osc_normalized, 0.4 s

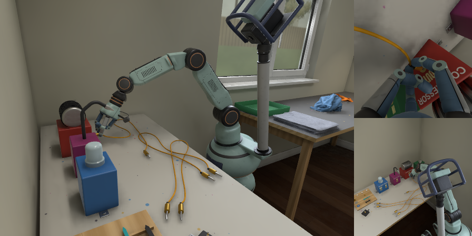R 658 -95 851, 54 7 -84, 83 12 54, 17, tips 0 28 101, 12 -3 141, -5 -7 137. Base. Camera 833 855 1243, -50 -81 -32, -86 51 4

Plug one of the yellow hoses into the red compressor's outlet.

[0.151, -0.005, -0.003, 0.012, -0.039, -0.116, 0.81, 0.000, 0.000, 0.000, 0.025, 0.002, 0.018, -0.021, -0.014, 0.010, -0.002, 0.000, 0.000]
